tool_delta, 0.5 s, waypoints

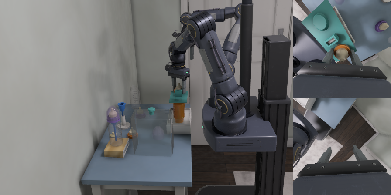R 210 491 1812, 0 100 0, -61 0 79, 70. L 130 586 1508, -1 100 0, -69 0 72, 52. Base. Camera 1571, -3 38 92, 100 7 0

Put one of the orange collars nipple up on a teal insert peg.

R500500500500500500500 L500501499500500500516 B500500500
